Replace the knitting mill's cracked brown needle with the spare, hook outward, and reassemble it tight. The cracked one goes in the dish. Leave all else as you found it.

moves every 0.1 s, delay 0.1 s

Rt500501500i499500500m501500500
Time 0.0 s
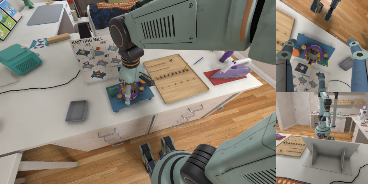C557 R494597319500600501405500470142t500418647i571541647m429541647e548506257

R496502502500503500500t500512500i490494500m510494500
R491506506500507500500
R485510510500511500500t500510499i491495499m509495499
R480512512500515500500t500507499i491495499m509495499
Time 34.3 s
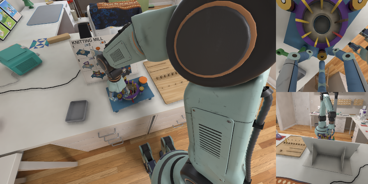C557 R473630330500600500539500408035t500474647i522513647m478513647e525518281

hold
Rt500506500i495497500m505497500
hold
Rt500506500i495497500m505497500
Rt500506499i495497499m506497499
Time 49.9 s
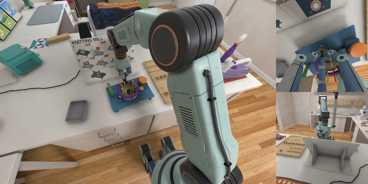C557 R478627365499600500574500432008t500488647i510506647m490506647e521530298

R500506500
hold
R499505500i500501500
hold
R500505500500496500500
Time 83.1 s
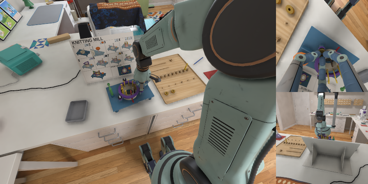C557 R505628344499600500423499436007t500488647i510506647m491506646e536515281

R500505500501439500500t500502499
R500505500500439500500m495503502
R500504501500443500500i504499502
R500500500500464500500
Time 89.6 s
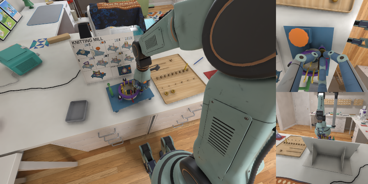C557 R506627344500600500517500401008t500488647i510507646m490508646e536515280

R500496500500490501500m495502503
R500496500500521500500
R500498500500546499500i499500500m502497500
R500500500500557499500i497500499m504497498
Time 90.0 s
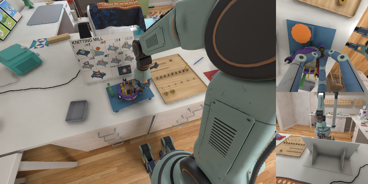C557 R506626344500600500487500401013t500488647i514506648m486509649e536514280

R500500500500559500500m504497498
R500500500500560500500
R500500500500560499500
R500500500500560499500
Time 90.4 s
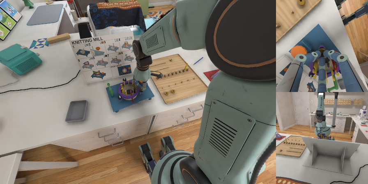C557 R506626344500600500414500448009t500488647i511506647m490506647e537514279

R500500500500559500500
R500500500500559500500
R500500500499559500500
R500500500499560500500
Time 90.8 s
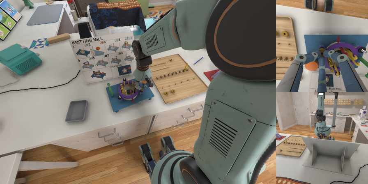C557 R506626344500600500406500534009t500488647i511506647m490506647e537514279

R500500501500559499500
R500500500500559499500
R500500500500559500500
R500500500500559500500
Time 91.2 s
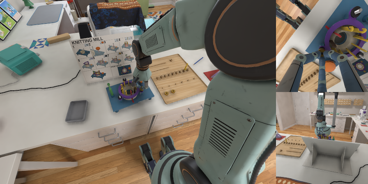C557 R506626344500600500468500595009t500488647i511506647m490506647e537514279

R500500500500560500500
R500500500500560500500
R500500500500559499500
R500500500500559499500
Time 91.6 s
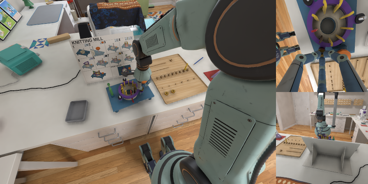C557 R506626344500600500554500584009t500488647i511506647m490506647e536514279

R500500500500559500500
R500500500500559500500
R500501500500555500500
R500505500500534500500
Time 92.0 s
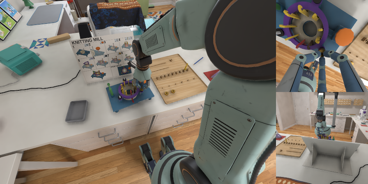C557 R506626344500600500599500513009t500488647i511506647m490506647e537514280

R500509500500508500500
R500507500500477500500
R500505499500453500500
R500505499500442500500
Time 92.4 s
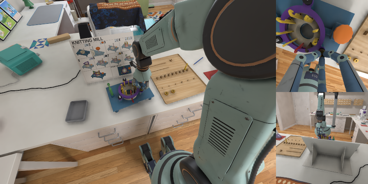C557 R506627344500600500593500537008t500488647i510506647m489506647e536514280

R500505499499440500500i500499500
R500505500499439500500
R500505500499439500500t500501499
R500505499500440500500
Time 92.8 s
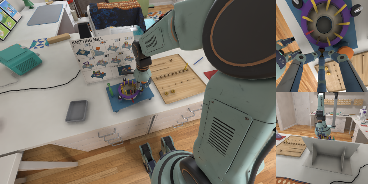C557 R506627344500600500530500595008t500487647i510506646m490504646e536515280

R500505499500439501500m500503501
R500505499499439500500t500502499
R501505500499440500500
R501505500499440500500t500502499m499504501
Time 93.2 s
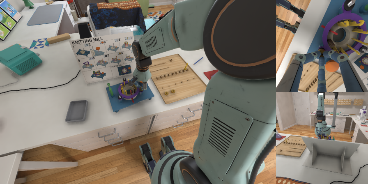C557 R505627344500600500444499583008t500487647i511506646m490504646e536514280

R501505500500440500500t500503499
R500505500500439500500i499499501
R500505500500439500500
R501505500500440499500m499504502
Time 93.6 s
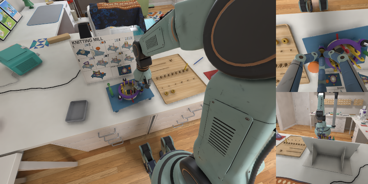C557 R505627344499600500400499509007t500487647i510506646m490506646e536514280

R501505500500439499500
R500505500500439500500
R500505500500439500500i502500502
R500505500500439500500i503500502m497504502
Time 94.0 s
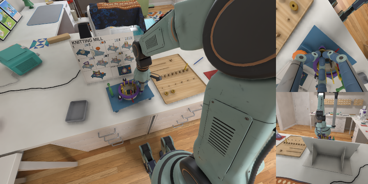C557 R506627344500600500431500428005t500488647i508505646m491506646e536515280

R500505499500439500500t500502499
R500505499500439500500i504501502
R500504500500443500500i505501502
R500500500500464500500
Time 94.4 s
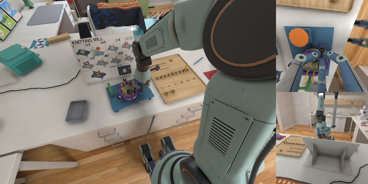C557 R506627344500600500511500401005t500489646i508506646m490506646e536515280

R500496500500486500500i506501502m497503502
R500495499t500499500m497502502
Ri501500500m500499500
R500500500i498500499m501497499
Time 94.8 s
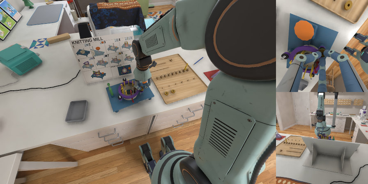C557 R506626344500600500523500403011t500489646i513506648m488509648e537514279

Rt500499501m502497499
Ri498500499
hold
R500498500500511500500t500488500i510506500m490506500
R500494500500532500500t500486500i511507500m488507500
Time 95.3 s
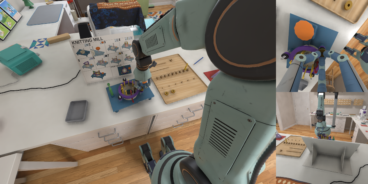C557 R506626344500600500520500402009t500487647i511506647m489506647e537514279

R500493500500546500500
R500496500500550500500i505503500
R500499500499550500500
R500500500499550500500
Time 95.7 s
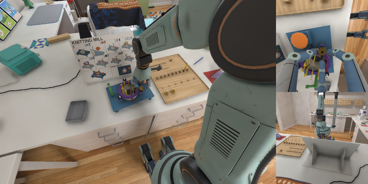C557 R506624344500600500455500411035t500474647i522513647m478513647e537514278

R500501501500551499500
R500500500500550499500
R500500500500550500500
R500500500500551500500
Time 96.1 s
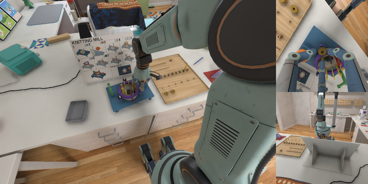C557 R506624344500600500406500467036t500474647i522513647m478513647e537514278

R500503500500539500500
R500507500500519500500
R500510500
R500511500
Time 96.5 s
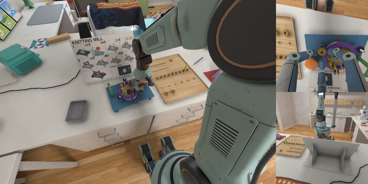C557 R506626344500600500401500512036t500474647i522513647m478513647e536514280

R500510500
R500508500
R500505500
hold
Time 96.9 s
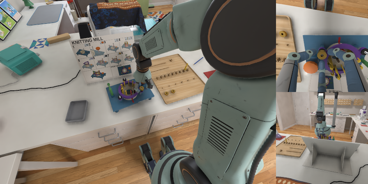C557 R506630344500600500401500512036t500474647i522513647m478513647e536515281

hold
hold
Rt500506500i496497500m505497500
hold
Rt500506500i496497500m505497500
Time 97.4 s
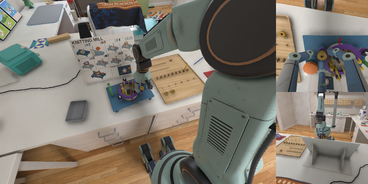C557 R506630344500600500401500511029t500478647i520511647m481511647e536515281

Rt500506500i495497500m506497500
Rt500506500i495497500m506497500
R500501500t500503499i497498499m504498498
R500501500t500507496i492495495m509495494
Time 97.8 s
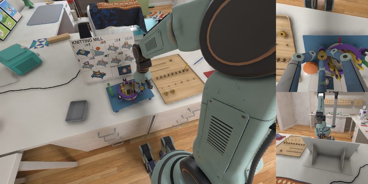C557 R506630344500600500401500511023t500481648i518510647m484510648e536515281

Rt500511494i487492492m513492492
Rt500512494i486492492m514491492
hold
Rt500511495
